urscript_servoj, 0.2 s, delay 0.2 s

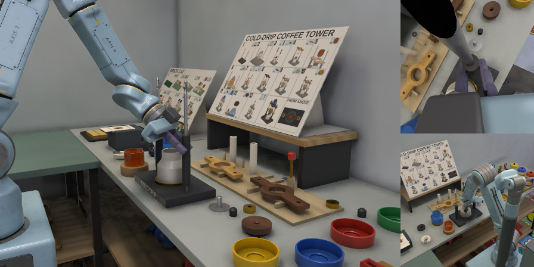R joints -28 20 -28 135 -106 36 137, 493 -95 932, 46 -61 -64, -80 -60 0, 19. Torso joints 441. Camera 115 -840 1146, 48 85 -21, 87 -49 0
servoj([-0.4817, 0.3521, -0.4900, 2.3520, -1.8545, 0.6265, 2.3886])
rq_move(187)
set_torso([0.441])

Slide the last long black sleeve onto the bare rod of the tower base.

servoj([-0.4643, 0.3904, -0.4742, 2.3632, -1.9265, 0.6249, 2.4850])
rq_move(221)
